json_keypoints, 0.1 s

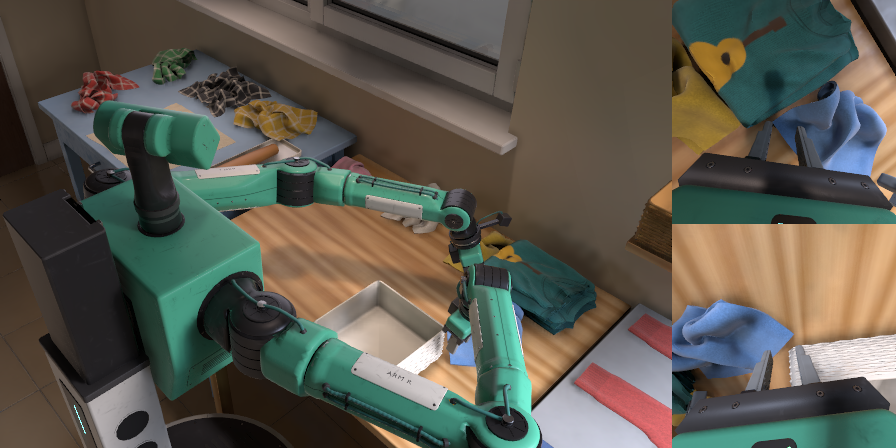R 486 -364 62, 4 21 -98, -100 0 -4, 34. L 667 -281 65, 20 -28 -94, -72 -69 5, 34. Base. Camera -335 -861 1114, 54 57 -62, 73 -69 0
{"right": {"points": [480.5, -389.4, 179.3, 512.5, -363.9, 63.4, 459.0, -363.7, 61.1]}, "left": {"points": [643.4, -246.9, 177.1, 648.0, -299.3, 66.0, 686.7, -262.2, 63.0]}, "base": [0.0, 0.0, 0.000]}

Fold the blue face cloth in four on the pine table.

{"right": {"points": [480.1, -389.6, 170.6, 512.7, -364.0, 54.8, 459.2, -363.6, 52.2]}, "left": {"points": [644.6, -247.5, 168.5, 649.1, -299.9, 57.3, 687.9, -262.8, 54.4]}}
